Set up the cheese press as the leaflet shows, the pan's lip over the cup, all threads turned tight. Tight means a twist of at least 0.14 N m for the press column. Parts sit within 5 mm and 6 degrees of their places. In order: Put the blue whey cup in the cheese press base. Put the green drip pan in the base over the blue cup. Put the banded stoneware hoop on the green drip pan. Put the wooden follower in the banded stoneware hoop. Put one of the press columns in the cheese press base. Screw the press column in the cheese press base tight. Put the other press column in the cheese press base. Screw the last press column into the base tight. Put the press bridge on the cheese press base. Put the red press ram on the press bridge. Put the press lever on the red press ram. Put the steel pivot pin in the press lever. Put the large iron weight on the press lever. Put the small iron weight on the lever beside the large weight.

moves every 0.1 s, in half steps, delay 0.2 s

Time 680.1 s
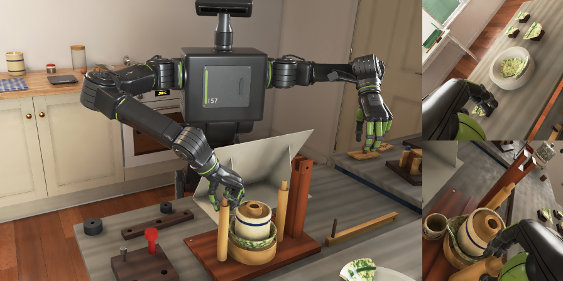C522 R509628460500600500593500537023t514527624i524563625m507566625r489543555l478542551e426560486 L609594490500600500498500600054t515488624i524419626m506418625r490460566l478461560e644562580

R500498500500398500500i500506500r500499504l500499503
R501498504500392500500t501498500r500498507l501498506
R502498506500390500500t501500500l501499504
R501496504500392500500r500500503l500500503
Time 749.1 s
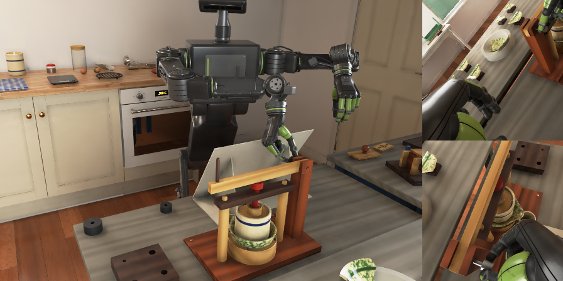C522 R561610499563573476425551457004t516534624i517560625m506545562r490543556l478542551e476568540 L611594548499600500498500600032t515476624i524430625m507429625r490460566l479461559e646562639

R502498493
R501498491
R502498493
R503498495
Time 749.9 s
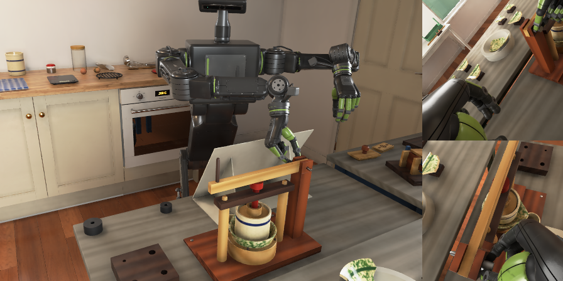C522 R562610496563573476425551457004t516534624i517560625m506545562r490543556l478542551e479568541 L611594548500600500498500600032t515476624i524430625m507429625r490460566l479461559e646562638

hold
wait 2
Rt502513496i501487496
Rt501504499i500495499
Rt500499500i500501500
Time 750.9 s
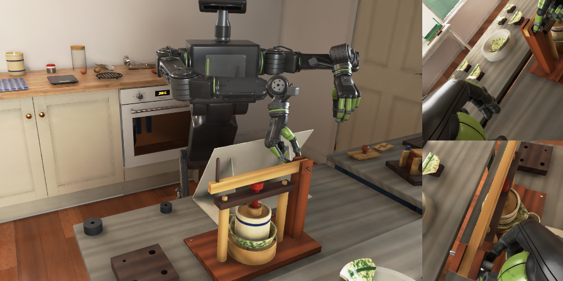C522 R562610496564573476425551457007t516531624i516562626m506545562r490543556l478542551e479568541 L611594548499600500498500600032t515476624i524430625m507429625r490460566l479461559e646562639

Rt499496500m500500506r500498507l501498506
Rm500500506r500500504l500499503
Rm500500506r500500504l500500503
Rm500499504l500500502
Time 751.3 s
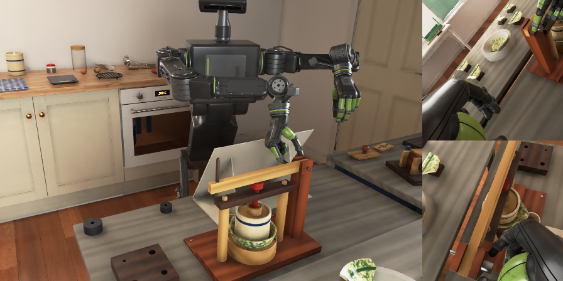C522 R562610496563573476425551457019t515523624i515570626m506544567r490541561l478540555e479568541 L611594548499600500498500600032t515476624i524430625m507429625r490460566l479461559e646562639

Rm500500502r500500502
Rm500500502r500500502
Rl500500501
R495498506r500499501
R489498518l500499501
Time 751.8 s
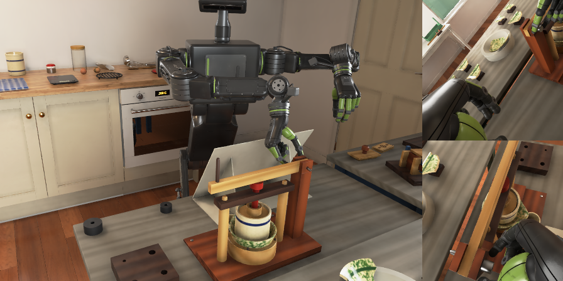C522 R562610496563573476425551457019t515523624i515570626m506543574r490541565l478540558e479568541 L611594548499600500498500600032t515476624i524430625m507429625r490460566l479461559e646562639

R482498531
R477496541
R474496546l501500500
R478498538
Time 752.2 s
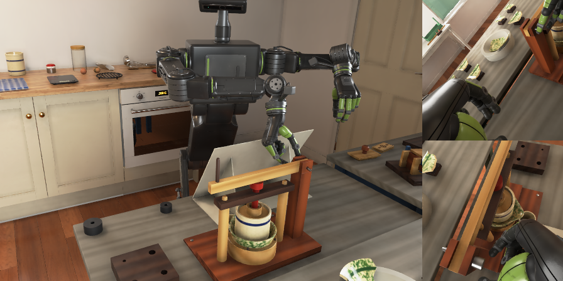C522 R560610501564573476425551457019t515523624i515570626m506543574r490540566l478539560e476568540 L611594548499600500498500600032t515476624i524430625m507429625r490460566l479461559e646562639

R485498527
R492498515
hold
hold
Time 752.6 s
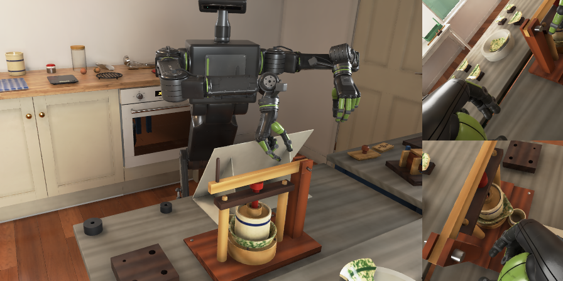C522 R556610508563573476425551457019t515523624i515570626m506543574r490540566l479539559e471568539 L611594548499600500498500600032t515476624i524430625m507429625r490460566l479461559e646562639

hold
R497496503t500499500i500502500
Rt500492502i501511502m499501512
Rt500479502i502522502m498513534
Rt500471499i505526499m497541546
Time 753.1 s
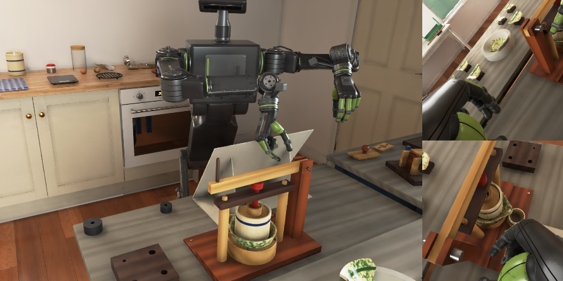C522 R556610508563573476425551457023t515521625i515574626m506543577r490540566l479539559e471568539 L611594548499600500497500600032t515476624i524430625m507429625r490460566l479461559e646562639

Rt500474497i504522497m499554537
Ri506514497m502548516
Rm503527502
hold
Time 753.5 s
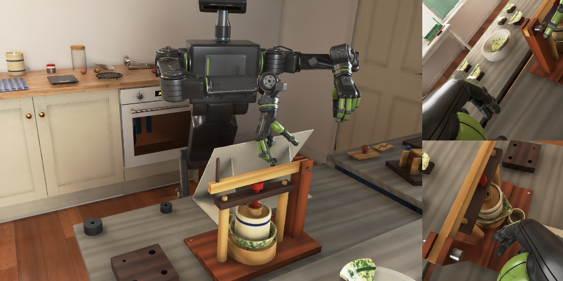C522 R556610508563573476425551457089t515492624i520602625m504589626r490540566l479539559e471568539 L611594548499600500498500600032t515476624i524430625m507429625r490460566l479461559e646562639

hold
hold
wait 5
R482502497501496502500t500509502i500490501m500491500
R464508490502492506500m500488500
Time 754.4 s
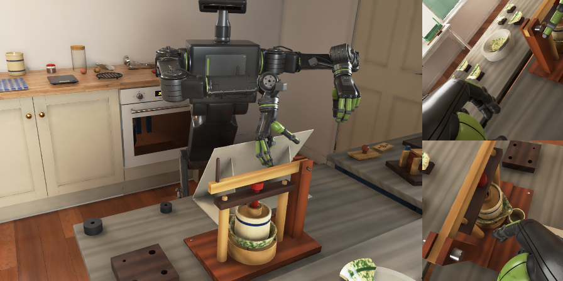C522 R556610508563573476425551457096t515488623i523605625m507606625r490540566l479539559e471568539 L611594548499600500498500600032t515476624i524430625m507429625r490460566l479461559e646562639

R440514481500488508500t500508501i500495500
R418520473501482510500t500504500i500498500
R398526466502478514500t500499500i500501500m499500500
R388530463503476516500t500504501i500497500m500497500r500500499
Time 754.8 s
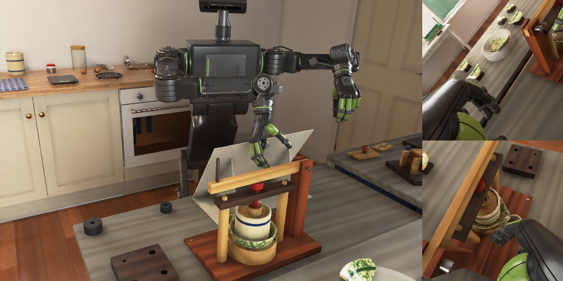C522 R549612506562576480426548453084t515497625i523595626m506595625r490540566l479539559e464569539 L611594548499600500497500600032t515476624i524430625m507429625r490460566l479461559e646562638

R386530464503474516500t500502500i500499500m500499500r500501500
R386530464503474516500t500506500i500499500m500497500r500500499l500500499
R386532464501474518500t501512501i500496501m500494500r500500497l500500498
R388530463501474516500t500497500i500501500m500501500r499500500l500500501
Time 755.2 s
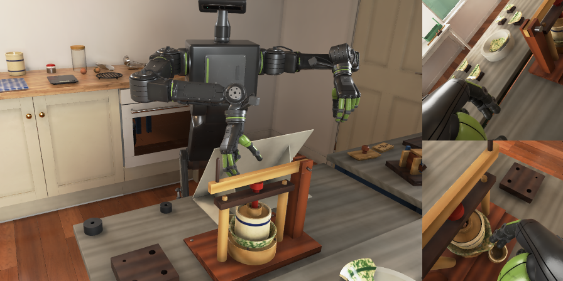C522 R526619498555583492430541441079t515500625i523594626m506593625r490540566l479539559e444569540 L611594548499600500498500600032t515476624i524430625m507429625r490460566l479461559e646562639

R386530464499476517500t500495499i501501499r500500501l500500501
R384532464499476517500m500505500r500500502
R388532469499474517500m500502500
R388532476497474518500
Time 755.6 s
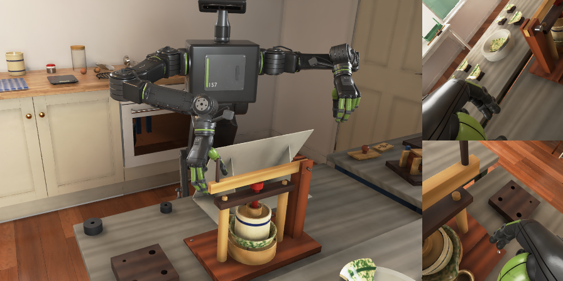C522 R501627490545589502438532428077t515501625i523594626m506592625r490540565l479539559e428570545 L611594548499600500498500600032t515476624i524430625m507429625r490460566l479461559e646562639

R388532488496474516500
R386534504496476516500
R386534516495476516500
R387534526494474514500
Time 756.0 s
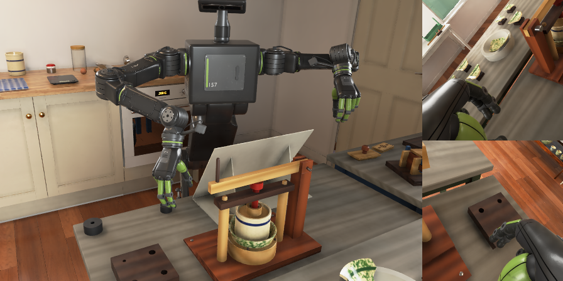C522 R473636484531595508452523416080t515499624i524594625m506594625r490540566l479539559e412571554 L611594548499600500498500600032t515476624i524430625m507429625r490460566l479461559e646562639

R388536532494474514500
R389536534492474515500
R388536532492476515500
R388536532491476513500
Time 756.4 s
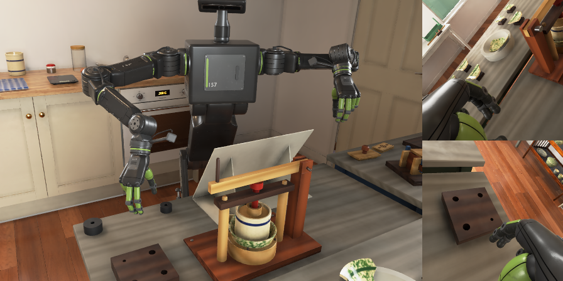C522 R450643489520598508465515408080t515499624i524594625m506594625r490540566l479539559e401572564 L611594548499600500498500600032t515476624i524430625m507429625r490460566l479461559e646562639

R388538532491474513500
R393538533492476515500
R409536530493480512500
R427532522494484508500
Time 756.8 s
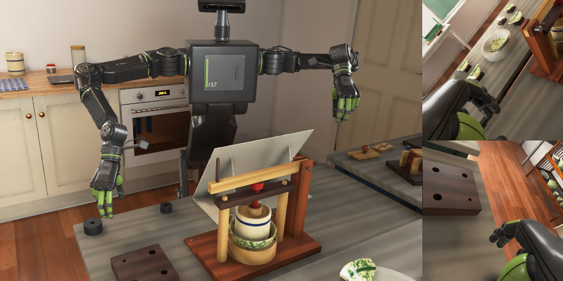C522 R425652495508600504482506402080t515499624i524594625m506594625r490540566l479539559e391572578 L611594548500600500498500600032t515476624i524430625m507429625r490460566l479461559e646562639

R454526514495490506500
R476518510499494504500
R491508505
hold
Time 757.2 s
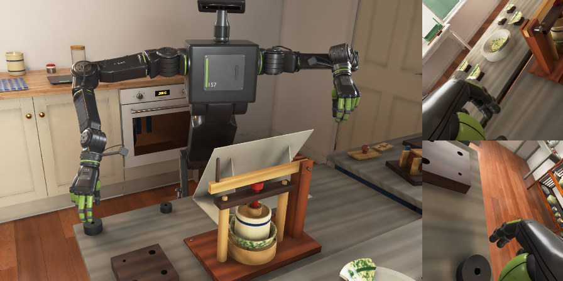C522 R408660500500600500495500400080t515499624i524594625m506594625r490540566l479539559e387572585 L611594548500600500498500600032t515476624i524430625m507429625r490460566l479461559e646562638

hold
hold
hold
hold
R504498499
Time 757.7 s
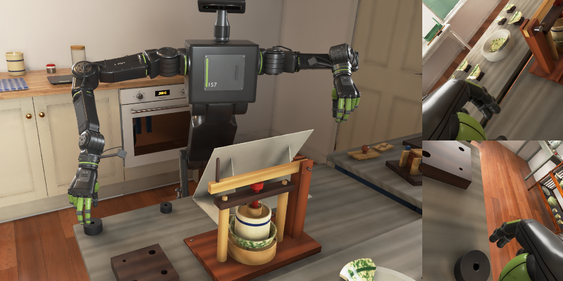C522 R408661500499600501495501400080t515499624i524594625m506594625r490540566l479539559e387572585 L611594548500600500498500600032t515476624i524430625m507429625r490460566l479461559e646562639

hold
hold
hold
R501504502498500499500
R502514501
